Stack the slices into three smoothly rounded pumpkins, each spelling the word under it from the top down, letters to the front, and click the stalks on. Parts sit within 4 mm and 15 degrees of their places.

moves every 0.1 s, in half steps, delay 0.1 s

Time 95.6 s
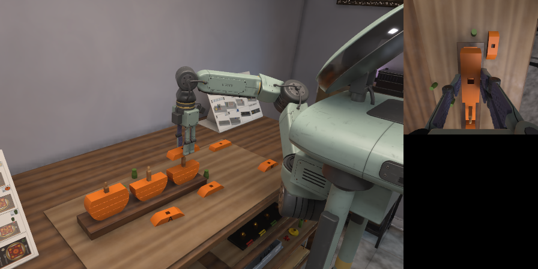C524 R488616490500600500569500427037e577568498

hold
R500480500e494508506
R500468500e490518513
R501484501499500501500e496522513
R503512503497500503500
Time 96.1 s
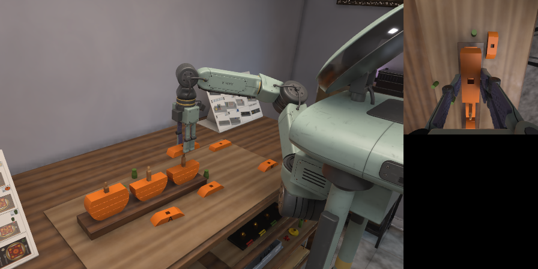C524 R488613490500600500569500427037e576570499

R501518501
hold
R500500500
hold
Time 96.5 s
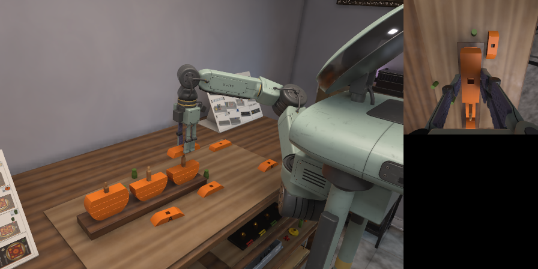C524 R488614490498600499569500427037e577572501

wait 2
R500516500
R500534500
R500548500
R500550500
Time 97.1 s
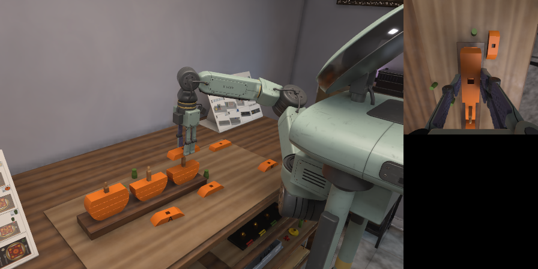C524 R488618490498600499569500427037e577574501

R500552500
R500548500
R500532500
hold
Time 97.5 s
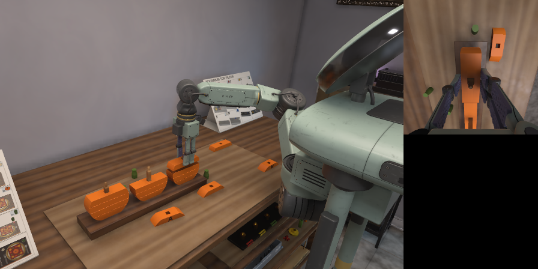C524 R488627490499600499569500427037e578577503

hold
R500500500500500500520
hold
hold
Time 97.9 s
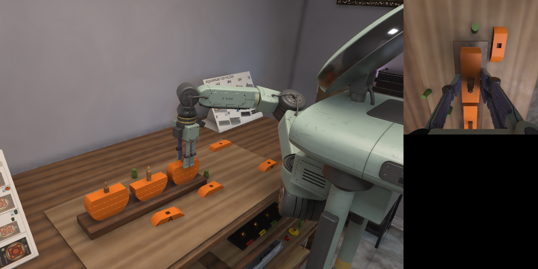C524 R488630490498600498569500427038e578578503

hold
hold
hold
R500496500
